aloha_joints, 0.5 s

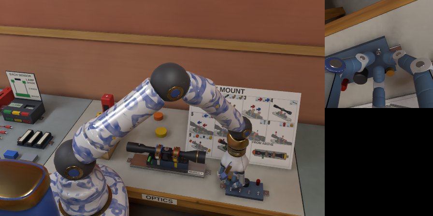R joints 69 46 11 95 -12 40 -91, 304 -437 52, 1 -1 -100, 78 63 0, 15, tips 0 -15 146, 13 8 146, -13 8 147. Torso joints 577. Base. Camera -491 -384 915, 80 19 -57, 22 -98 -3
[1.205, 0.796, 0.195, 1.664, -0.213, 0.695, -1.583, 0.10, 0.000, -0.015, 0.146, 0.013, 0.008, 0.146, -0.013, 0.008, 0.147, 0.577, 0.000, 0.000, 0.000]

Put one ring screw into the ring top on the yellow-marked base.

[1.201, 0.848, 0.186, 1.661, -0.226, 0.646, -1.585, 0.10, 0.000, -0.015, 0.147, 0.014, 0.008, 0.147, -0.014, 0.008, 0.147, 0.577, 0.000, 0.000, 0.000]
